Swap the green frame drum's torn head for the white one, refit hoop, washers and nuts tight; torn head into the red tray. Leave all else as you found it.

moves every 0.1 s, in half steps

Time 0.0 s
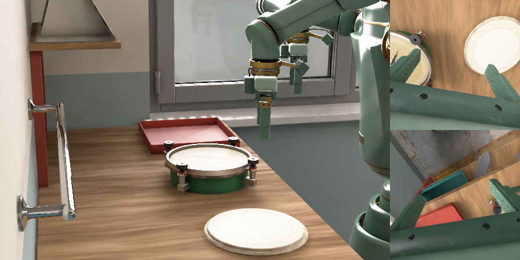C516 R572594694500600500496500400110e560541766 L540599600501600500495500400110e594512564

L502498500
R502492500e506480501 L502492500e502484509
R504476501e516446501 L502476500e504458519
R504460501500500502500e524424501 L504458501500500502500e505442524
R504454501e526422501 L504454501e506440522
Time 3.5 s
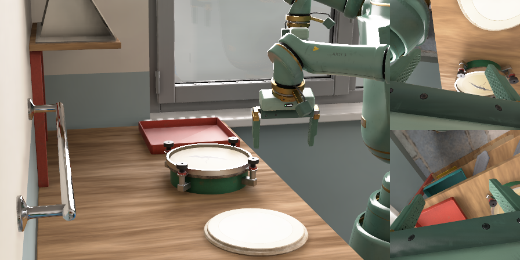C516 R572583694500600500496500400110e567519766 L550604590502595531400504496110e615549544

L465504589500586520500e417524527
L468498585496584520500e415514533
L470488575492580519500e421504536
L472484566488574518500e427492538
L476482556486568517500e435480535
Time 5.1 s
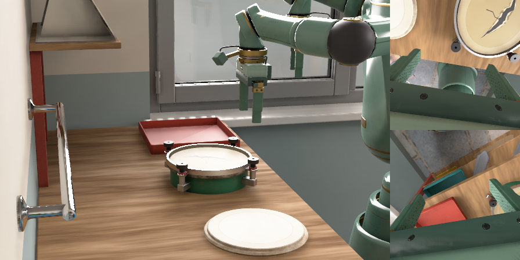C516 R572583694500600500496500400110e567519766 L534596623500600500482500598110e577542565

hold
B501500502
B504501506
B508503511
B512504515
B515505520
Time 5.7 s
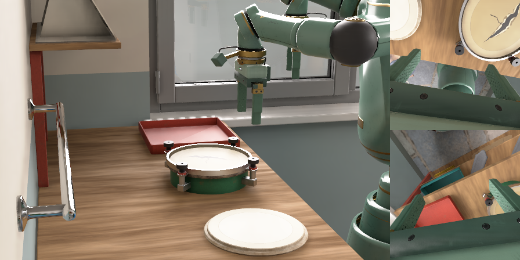C516 R568583691500600500499500400110e561519763 L533596618500600500479500598110e577542561

B517506524
B519506526
B521507529
B523508531
B523508531
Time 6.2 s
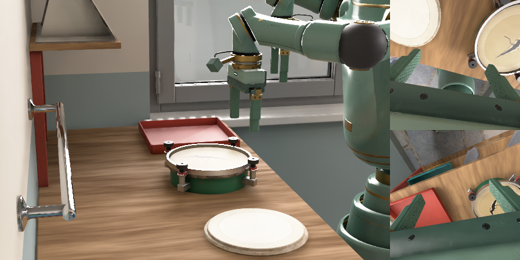C516 R556583678500600500510500400110e542519749 L529596602500600500469500595110e579542550

B522508530
B521507528
B519506526
B517506523
B514505519
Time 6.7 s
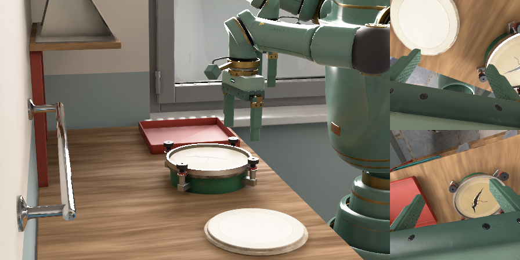C516 R547583665500600500519500402110e524519733 L527596587500600500460500592110e582542539

B511503514
B507502509
B503501504
hold
hold
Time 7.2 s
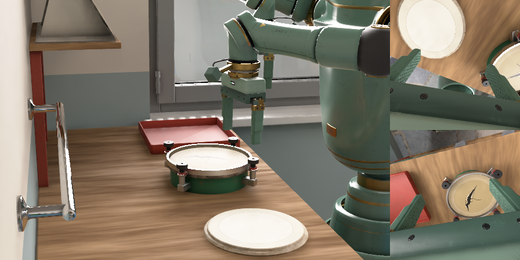C516 R543583659500600500523500403110e519519728 L526596580500600500456500590110e583542536

hold
hold
E487502
E465505
E445508
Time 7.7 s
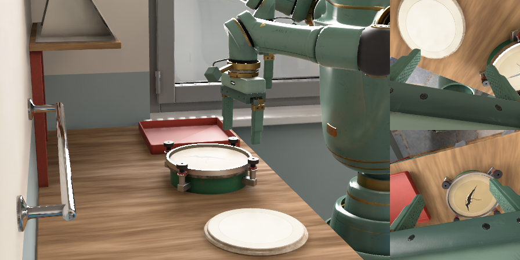C516 R543583660500600500523500403110e519519728 L526596580500600500456500590110e583542536

E443508
E460506
hold
hold
hold
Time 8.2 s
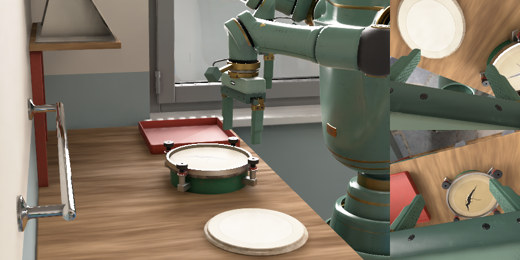C516 R543583660500600500523500403110e519519728 L526596580500600500456500590110e583542536

hold
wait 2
R500492500500502500500 L502492500
R498486500500510500497 L502486502500504500497
R490486500500530500500 L502484509500512500500
R479492501500554500495 L504488517500520500492
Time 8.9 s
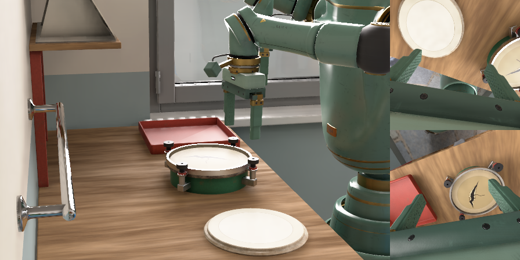C516 R541581659500600500506500400102e520519728 L526594582500600500462500593102e582541536

R471504502500578500500 L507500524500528500500
R465516500500598500495 L508510526500536500495
R463524500500606500500 L508514528500540500500
R463526500500606502495 L508516528500538500495
R463524500500606502500 L508516528500538500500
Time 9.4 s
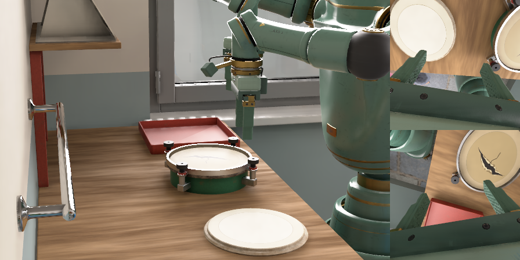C516 R532586659500600500430500429092e518525731 L528596588500600500492500600092e579544538

R461524499500608502495 L507516530500540500495
R461526501500608500500 L507516530500540500500
R463526502500610500494 L508516528500540500495
R463524500500608502500 L508516528500538500500
R463524500502608502495 L508516528500538500494
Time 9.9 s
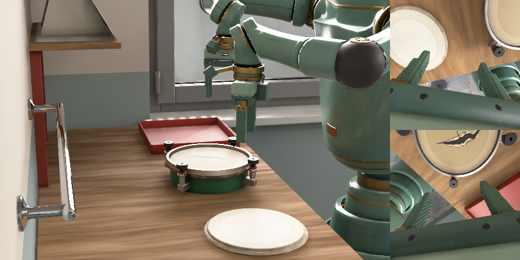C516 R520593659500600500406500535076e517534732 L530602597500600500533500594076e576549541

R463524500502608502500e496542499 L507516530500540500500
R463526500500608502496 L508516528500540500496
R463526500500610502500 L508516528500538500500
R463524500500608502494 L508516528500538500494
R463524500500606502500 L508516528500538500500
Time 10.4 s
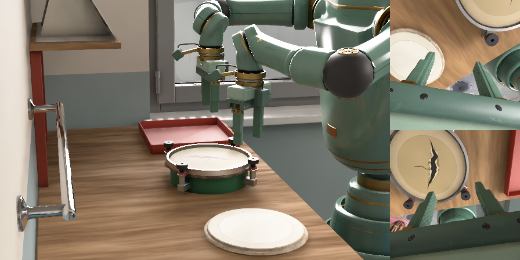C516 R511600659500600500473500596066e516545732 L532606604500600500563500577066e572554544

R463526500500606502495 L508516528500538500495
R463524500500606502500 L507516530500540500500
R463524500500608502495 L507516530500540500496
R463526500500608502500 L508514528500538500500
R461526499500610500495 L508516528500538500494
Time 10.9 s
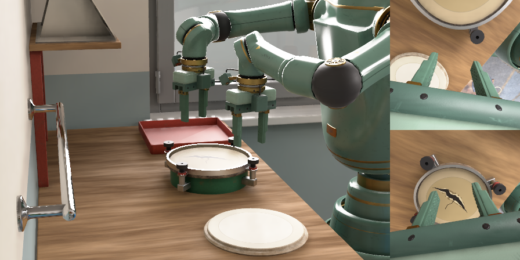C516 R500607659500600500569500572056e517555730 L534610612500600500587500548057e568560549

R461524499500608500500 L508516528500540500500
R463524500500608502495 L508516528500540500495
R463524500500608502500e505522487 L508516528500538500500
R463524500500606502495e504514484 L510516529500538500496
R463520500500602502500 L508512528500538500500
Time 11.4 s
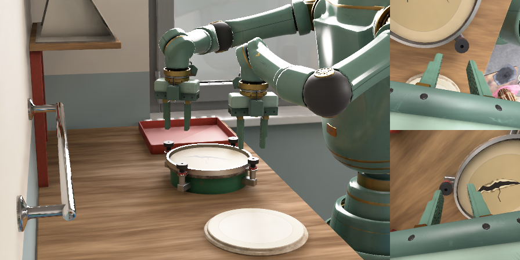C516 R490614658500600500597500477041e518562726 L536615620500600500599500513042e565566555

R465516500500594502500 L508510526500534500500
R475510501500570502500 L506506520500524500500
R484504500500542500500 L505504513502516500500
R494500501500520500500 L503500507502508500500
L502498502500502500497
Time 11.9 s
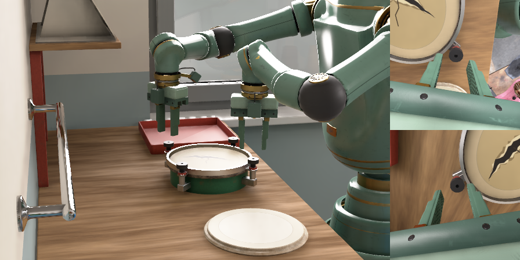C516 R483617658501600500569499428041e519565722 L537617625500600500600500491042e563569558

L500498500500500500497
R500498500
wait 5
R502498500
hold
hold
R502504498 L502506500
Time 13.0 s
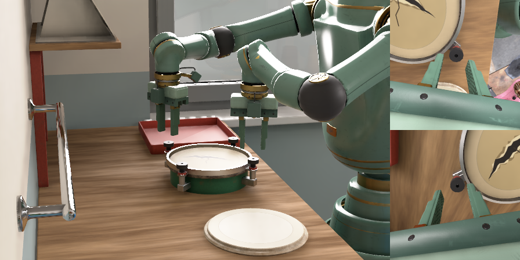C516 R483616658500600500569500428041e519565722 L537617625500600500600500491039e563569558

R503510497 L502514500
R503520495 L504522501
R503526497 L504528499
R502526498 L502530498
R502524498 L502526500
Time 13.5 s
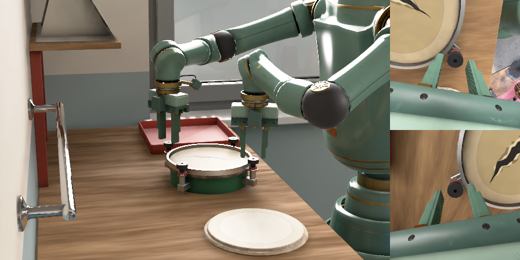C516 R484621658500600500569500428041e520569721 L537623625500600500600500491039e565574558

R502516498 L502516500500500502500
R502510498 L502510500
R502504500
hold
hold
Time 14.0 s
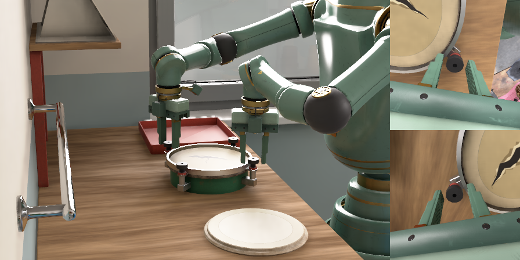C516 R484625657500600500569500428041e521570721 L537626625500600500600500491039e566575559

hold
hold
R500498500500450500477 L502500500500450500479
R500498500500402500500 L502500500500400500500
R500500500500384500500 L500498500500384500500
R502500500500382500500 L500498500502382500500
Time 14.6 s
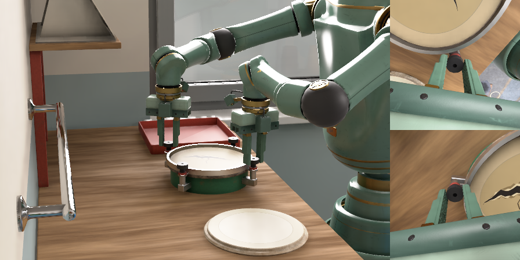C516 R484625657500600500598500479026e519567721 L538626625500600499588500548027e565572558

R502500500502382500500 L500498500502382500500e495486497
R502500500502382500500 L500498500502382500500
R502500500500382498500 L500498500502382500500
R502500500500384498500 L500498500502384500500
R502500500502384498500 L502498500502384500500
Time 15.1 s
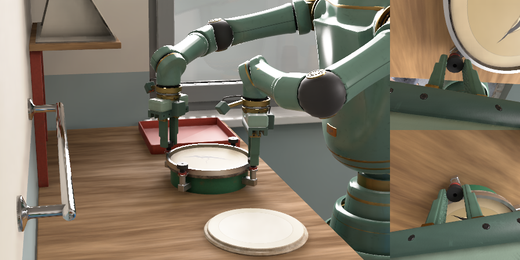C516 R484625657500600500552501585026e517560721 L537626625500600499483501599027e563567558

R502498500502384500500 L502498500502384500500
R502498500502384500500 L502498502502384500500e496488499
R502498500502382498500 L500498502502382502500
R502498500502382498500 L500498502502382502500
R502498500502382500500 L500498502502382502500
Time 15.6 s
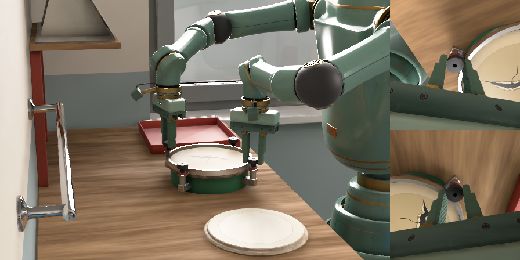C516 R484625657500600500446500584026e516555721 L538626624501600499404501528027e561562558

R502498500502384500500 L500498502502384502500
R502498500502384500500 L500498502502384502500
R502498500502382500500 L500498502502382502500e498488498
R502498500502384500500 L500498502501384504500
R502498500502382500500e499492496 L500498502501384504500
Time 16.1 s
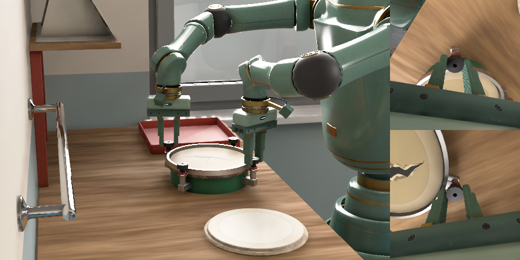C516 R484625657500600500401500488026e516550720 L538626625501600500433500426027e560558558

R502498500500384500500 L500498502502384502500
R502498500500384498500 L500498502502384502500
R502498500500382498500 L500498502502384502500
R502498500500384498500 L500498502502384500500
R502498500502384498500 L500498502502382500500
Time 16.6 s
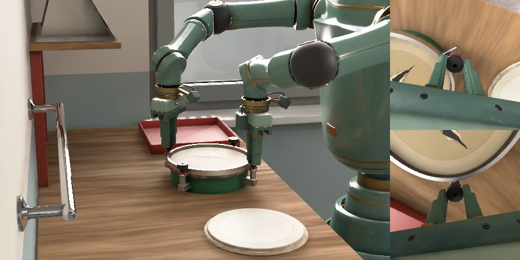C516 R484625657500600499467499406026e516547719 L538626625500600499537499407027e558552558

R502498500502382500500 L500498502502382502500e498488502
R502498500502390500500 L500498502502390502500
R502498500502432500500 L500498500502432502500
hold
hold
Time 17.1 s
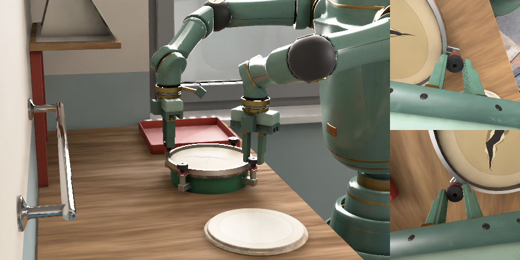C516 R484625657500600499530499405026e516545719 L538626625501600499585499448027e557550559

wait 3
L500496500
hold
R500498500
hold
hold
R502498500502550500510 L500496500502548500510
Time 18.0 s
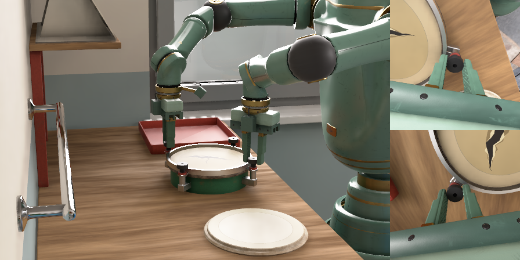C516 R484625657500600499530499405026e516545719 L538626625500600499585499448027e557550559

R502498500502598500500 L500496500500598500500
R502500500500614500500 L500496500500616502500
R500500502500618500500 L502500500500618500500
R500500502500618500500 L502500500498618500500
R500498500500618502500 L502500500498618500500e505524497
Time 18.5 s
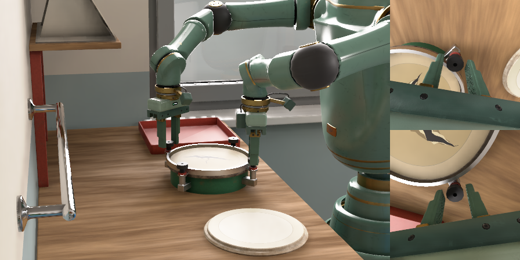C516 R484625657500600500433500426036e516548719 L537626624500600500498500400037e559553558

R502498500500618502500 L502500500500618500500
R502500500500616500500 L500500500500616500500
R502498500500616500500e503520505 L500500500498616500500
R500498500500616502500 L502500500498616500500
R500500500500618502500 L502500500498616500500
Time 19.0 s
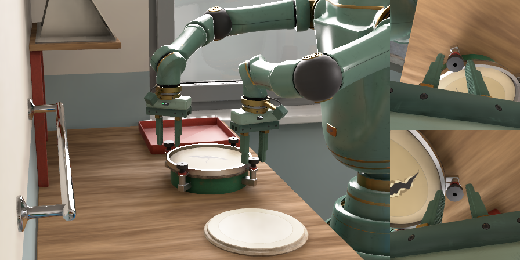C516 R484625657500600500408500538036e516552720 L538626625500600500405500468037e560559557

R502500500500618500500 L500498500500616500500
R502500500500618500500 L500498500500618500500
R500500500500616502500 L502498500500616502500
R500498500500616502500 L502500500498616502500e506524499
R502498500500616502500 L500500500498616500500
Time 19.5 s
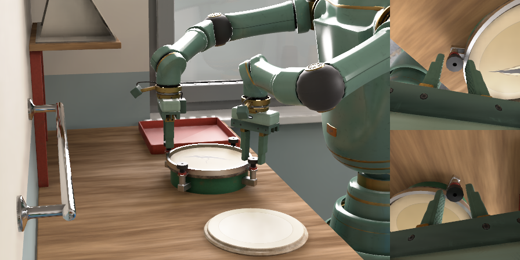C516 R484625657500600500495500600036e517556721 L538626625500600500430500572037e562564557

R502500500500616500500 L502500500498616500500
R500498500500616500500 L502498500500616500500
R502500498500616500500 L502500500500618500500
R502500498500616500500 L500500500500616500500
R502500500500616500500 L500500500500616500500
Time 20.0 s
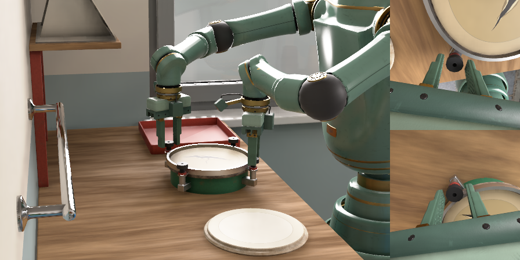C516 R484625657500600500582500558036e518561722 L538626625500600500523500597037e563568557

R500498500500616502500 L500498500498618502500e510524502
R500500500502616502500 L502498500498618502500
R502498500500610500500 L502500500500610500500
R502500500500568500500e506520499 L500500500500566500500
L500500500500522500500
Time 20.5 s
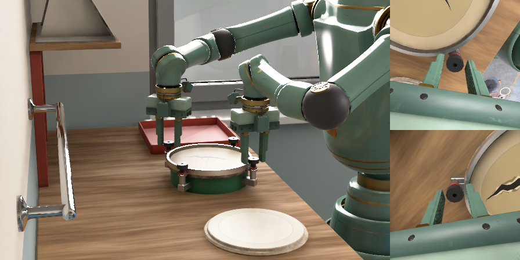C516 R484625657500600500594500466036e519567721 L538626625500600500593500537037e565573558

R500498500500502500500
hold
R502498500500492500485 L502498500500490500485
R502500500500450500500 L502498500500450500500
R502500500500406500500 L500498500500406500500
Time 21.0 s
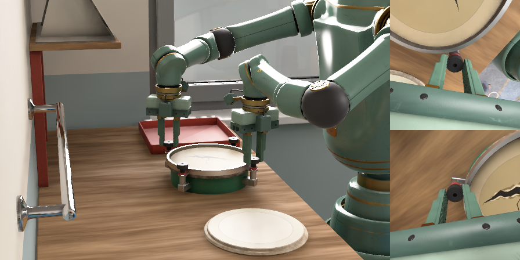C516 R484625657500600500600500491026e519566721 L538626625500600500581500559027e565572558

R500500500500386500500 L500500500500386500500
R500498500500384498494 L500500500500384500500
R502498500500384498500 L502500500502384500493e497488497
R502498500502384500500 L502500500502384500504
R502498500502384500500 L502500500500384500500
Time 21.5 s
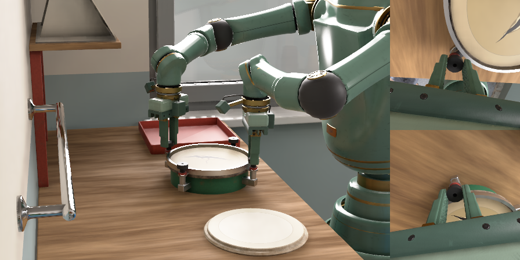C516 R484625657500600500562500579025e517560722 L537626625500600500494500600026e563567557

R502498500502382498500 L502498500500384500500
R502498500502382498500 L502498500502382500500
R502498500500382498500 L502498502502382500500
R502498500500384500500 L500498502502384500500e496488501
R502498500502382500500 L500498502502382500500
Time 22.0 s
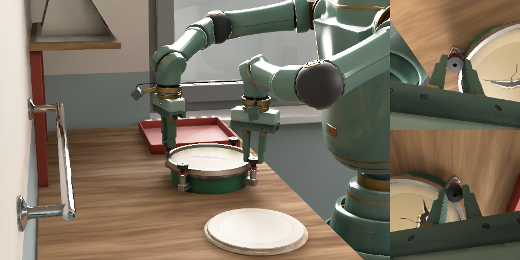C516 R484625657500600500446500584025e516555721 L538626624500600500404500528026e561562557

R502498500502382500500 L500498500502382500500
R502498500502382500500 L500498500502382500500
R500498500502384500500 L500498502502384500500
R500498500502384498500 L500498502502384502500
R500498500500382498500 L500498502502382502500
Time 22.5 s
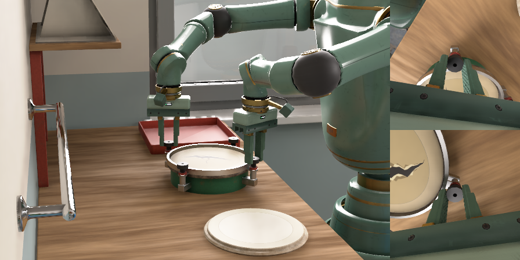C516 R484625657500600500401500488025e516550720 L538626625500600500433500425025e559557558

R502498502500384500500 L500498502502384502500e498490502
R502498502500384500500 L500498500502384500500
R500498500500384500500 L500498500502384502500
R500498500500384500500 L500498500502384502500
R500498500502382500500 L500498500502382500500
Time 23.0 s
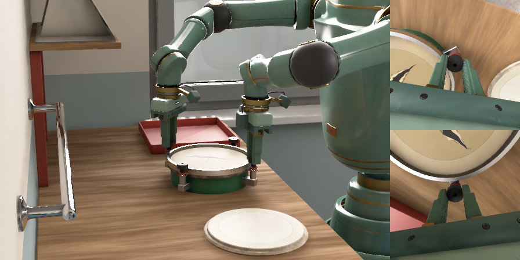C516 R484625657500600500467499406025e516546719 L538626625500600499537499407025e558552558

R500498500502382500500e499496496 L500498500502382500500
R500498500502390500500 L500498500502390500500
R500498500502432500500 L500498500502432500500
R500498500502476500500
hold
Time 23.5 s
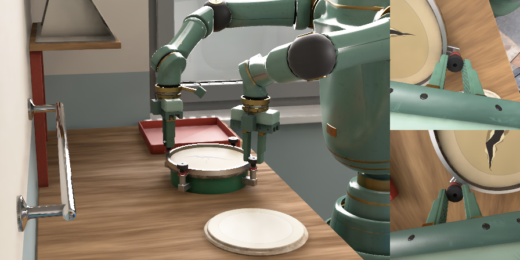C516 R484625657500600499530500405025e516545719 L538626625501600500585499448025e557549559

hold
R502498500502550500512 L500498500500550502512
R502498500502600500500 L500498500500600502500
R502498500500616500500 L502500500500614500500
R502500500500618500500 L502500500500616500500e507526495
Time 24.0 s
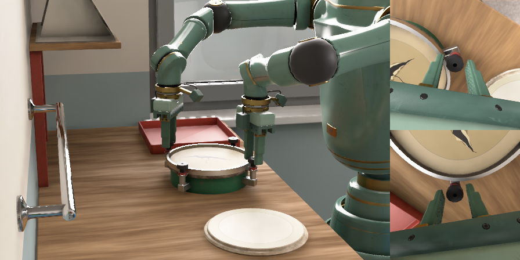C516 R484624657500600500461500408037e516546719 L538625625500600500532500405037e558551558

R500500502500618500500 L500500500498618500500
R500498500500616502500 L500500500498618500500
R502498500500616502500 L502498500500618500500
R502500500500616500500 L502500500498616500500
R500500500500616500500 L502500500498616500500
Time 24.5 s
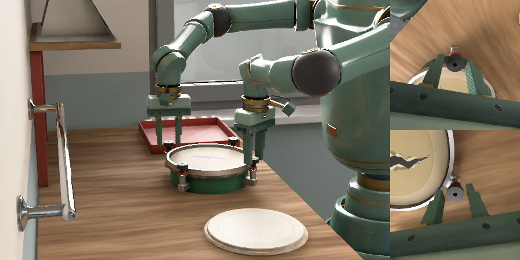C516 R484625657500600500400500495037e516549720 L538626625500600500428500431037e559556557

R500498500500618502500 L500500500498618500500
R502500500500618502500 L500498500500616500500e509524498
R502500500500616502500 L502500500500616500500
R502498500500618500500e503522505 L502500500498618500500
R502498500500616500500 L500498500498616502500
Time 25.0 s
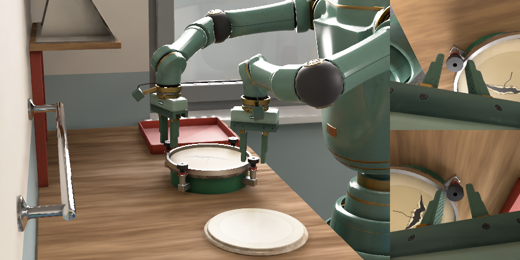C516 R484624657500600500452500588037e516554721 L538626625500600500406500534037e561562557

R500500502500616502500 L500500500500616500500
R500500500500618502500 L502500500500618500500
R502500498500618500500 L502500500498618500500
R502500500500618500500 L500498500498618502500
R502498500500616502500 L500498500500616500500e510524500
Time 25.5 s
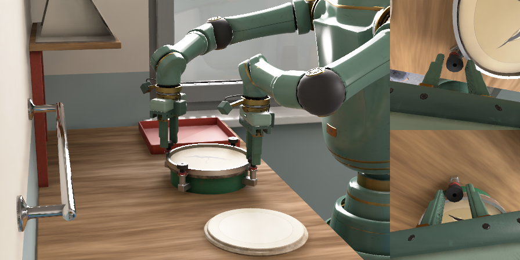C516 R484625657500600500549500587037e517559721 L537626625500600499479501598037e562566557

R502498500500616502500 L502498500500616500500
R500500500500616500500 L502500500500618500500
R500500500500616500500 L500500500500618500500
R502500498500618500500 L500500500498618502500
R502498500500610502500 L502500500500608502500
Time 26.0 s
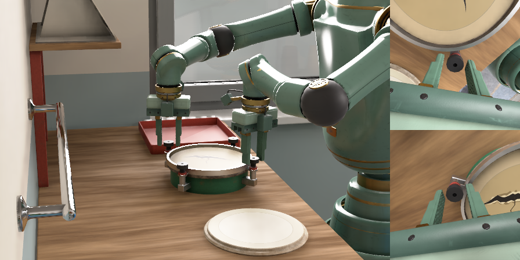C516 R484625657500600500599500484037e519564721 L538626625500600500585500553037e564571558

R502500500500568500500 L502500500500566500500
R500500500 L500498500500524500500
R500500500500502500500
hold
R502498502500492500485 L502500500500490500485
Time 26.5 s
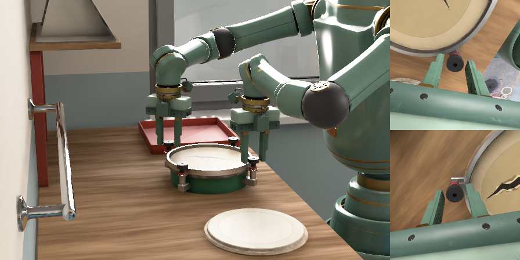C516 R484625657500600500594500466037e519566721 L538625625500600500593500536037e565573558

R502498500500450500500 L502500500500448500500
R502498500500406500500 L500498500500406500500e496490499
R502498500500386500500 L500498500500388500500
R502498500500382500493 L500498500502382500500
R502498500502384498500 L500498500502382500493
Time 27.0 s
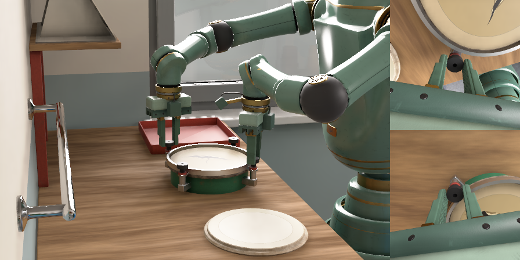C516 R484625657500600500584500554026e518561722 L538626625500600500527500596027e564569558

R502498498502382498504e497484497 L500498500500382500500
R502498498500384500500 L502498500502384500504
R502498500500384498500 L502498500502384500500
R502498500500382498500 L502498500502382500500
R502498500500384500500 L500498502502384500500
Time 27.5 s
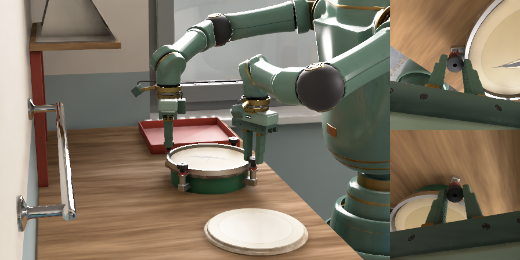C516 R484625657500600500488500599026e517556721 L538626624500600500425500567027e562564557

R502498500500384500500 L500498502502384500500e496488501
R502498500500382500500 L500498502502382502500
R502498500500382500500 L500498502502382502500
R502498500502382500500 L500498502502384500500
R500498500502382500500 L500498502502384500500
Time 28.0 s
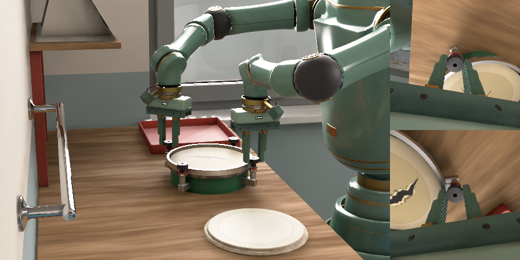C516 R484625657500600500405500532026e516551720 L538625624500600500407500462027e560559557

R500498500500384500500 L500498502502382502500
R500498500500384500500 L500498502502382502500e495486503
R500498500500384498500 L500498502502384500500
R500498500500382498500 L500498502502384500500
R500498500500382500500 L500498500502384500500
